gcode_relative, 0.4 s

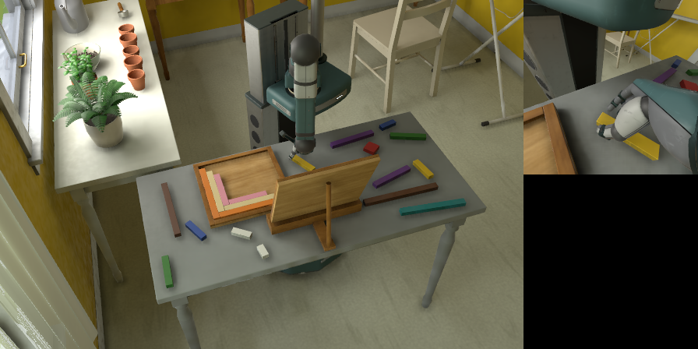R 156 -123 788, -44 -23 -87, -24 96 -13, 20, tips 15 22 124, 16 71 126, 7 43 74. Base. Camera 1311 -1060 2216, -58 39 -72, 60 80 -5

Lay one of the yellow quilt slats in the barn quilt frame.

G91 G1 X0.1 Y0.0 Z-9.1 A0.0 B0.0 C0.0 S20.0
